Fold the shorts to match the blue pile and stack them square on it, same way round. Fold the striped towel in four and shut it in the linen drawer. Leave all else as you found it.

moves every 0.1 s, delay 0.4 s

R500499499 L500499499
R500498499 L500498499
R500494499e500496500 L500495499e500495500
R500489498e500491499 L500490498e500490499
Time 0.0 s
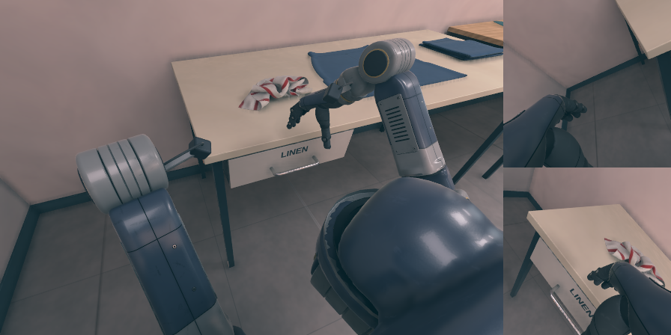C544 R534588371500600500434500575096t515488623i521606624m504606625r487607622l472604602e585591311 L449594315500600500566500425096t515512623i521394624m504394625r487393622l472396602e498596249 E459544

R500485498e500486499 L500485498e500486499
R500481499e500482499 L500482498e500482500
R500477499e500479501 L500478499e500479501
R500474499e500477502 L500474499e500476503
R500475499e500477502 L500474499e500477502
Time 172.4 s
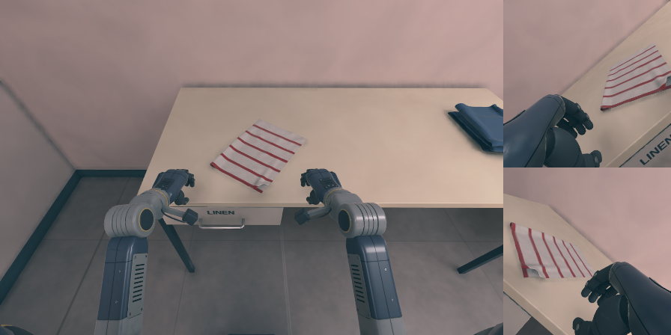C548 R538637349493593537484463591031t515524624i521570625m504570625r488571621l472572609e554635238 L451638349506593537485538409031t515476624i521430625m504430625r488430621l473427610e444635237 E500548

hold
hold
hold
hold
hold
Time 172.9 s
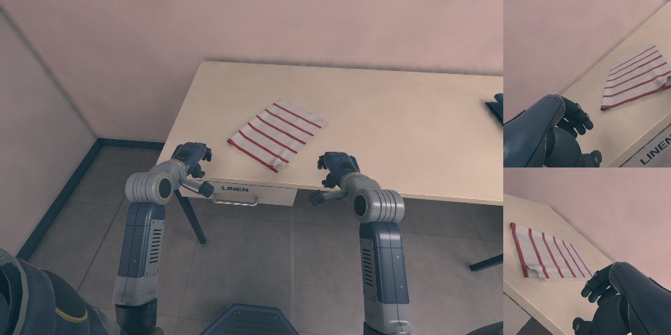C555 R553635345498593537495462593031t515524624i521570625m504570625r488571621l472572609e555633233 L466635355511593536473538411031t515476624i521430625m504430625r488430621l473427610e445633246 E507554

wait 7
L505508491502499499500t500497500i500503500m500503500r500503500l500503500e514499483
L509516483504497499500t500492498m500502499e525496466
L511523476504497500500t500497500m500503500
L510521478505497500500t501492498i500504499
L510519481505497499500t501484496i500508498m500504499
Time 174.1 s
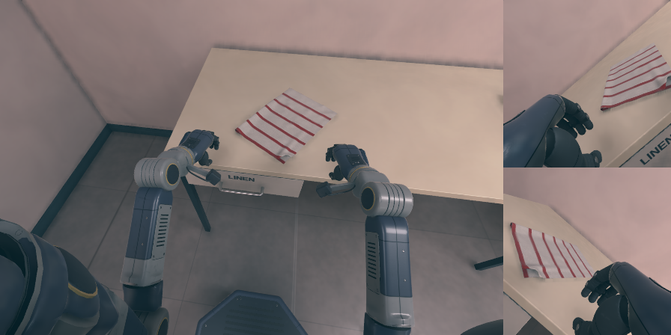C555 R555635344499593537496463593031t515524624i521570625m504570625r488571621l472572609e555632232 L469636355512592537473539412030t515476624i521430625m504430625r488430621l473428610e447632245 E508555

L510521482504497498500t500499500i500501500m499500500
L511526489504497499500t499508502i500497501m500499501
L513531496504497499500
L514533499504497499500
L513533499504497499500
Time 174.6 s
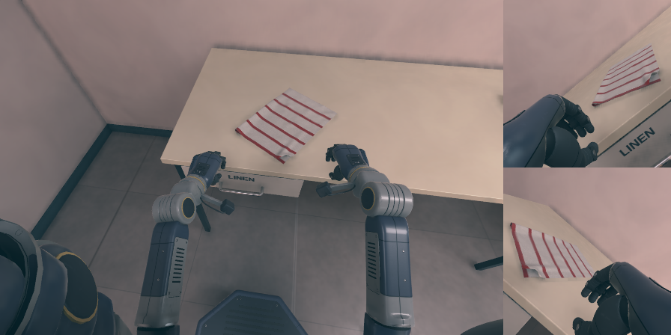C555 R554635345498593537496463593031t515524624i521570625m504570625r488571621l472572609e555632232 L474648345511589545479547414010t516462622i521438624m504435624r488433621l473430610e459627224 E508555

L512533499504497499500
L513533499504497499500
L513533500504497499500
L512531500504497500500
L507524503
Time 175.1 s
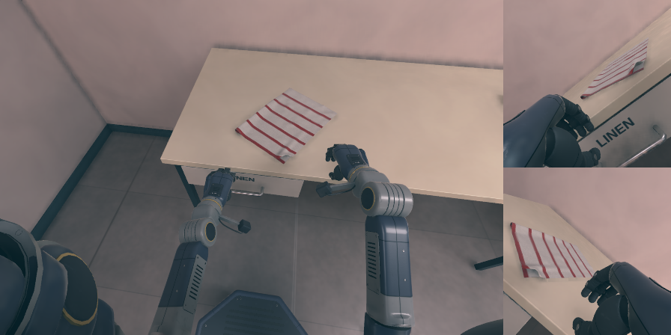C555 R554635345498593537496463593031t515524624i521570625m504570625r488571621l472572609e555632232 L482666344510585552485553417024t515473624i521433625m504433626r488433621l473430610e461625220 E508555

L503516507
L501512509
L500512508
L501512508500500499500
L501511508
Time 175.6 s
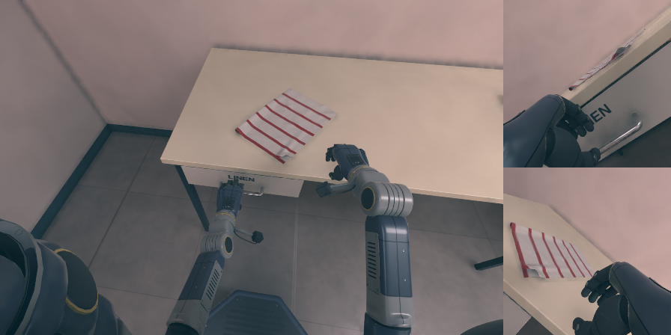C555 R554635345498593537496462593031t515524624i521570625m504570625r488571621l472572609e555632232 L487680346508582557488557419025t515473624i521433625m504433626r488433621l473430610e462627225 E508555

L500507504
hold
hold
L500499499
L500500500
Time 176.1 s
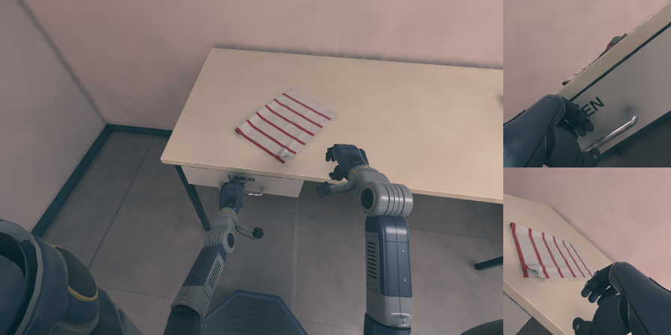C555 R554635345498593537496463593031t515524624i521570625m504570625r488571621l472572609e555632232 L487686350508582557488557419025t515473624i521433625m504433626r488433621l473430610e461629231 E508555

L500503502
L500506504
L501508506
L501509506
L500508506
L500507504
